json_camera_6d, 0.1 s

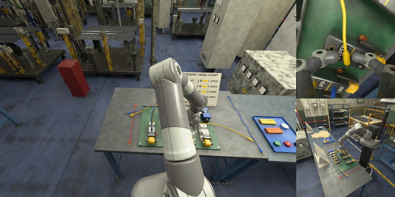R 289 221 962, -3 74 67, 38 63 -68, 23, tips 0 -25 157, 30 120 161, 0 22 160, -30 122 160. Base. Head -13 45. Camera 904, 0 -70 -71
{"arm": {"position": [0.289, 0.221, 0.962], "rotation": [0.926, -0.232, 0.299, 0.377, 0.632, -0.677], "gripper": 0.023, "thumb": [0.000, -0.025, 0.157], "index": [0.030, 0.120, 0.161], "middle": [0.000, 0.022, 0.160], "ring": [-0.030, 0.122, 0.160]}, "base": [0.000, 0.000, 0.000], "head": [-0.225, 0.789]}

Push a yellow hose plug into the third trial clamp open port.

{"arm": {"position": [0.289, 0.222, 0.962], "rotation": [0.926, -0.233, 0.298, 0.377, 0.632, -0.677], "gripper": 0.024, "thumb": [0.000, -0.027, 0.158], "index": [0.030, 0.123, 0.158], "middle": [0.000, 0.021, 0.160], "ring": [-0.030, 0.125, 0.157]}, "base": [0.000, 0.000, 0.000], "head": [-0.225, 0.789]}
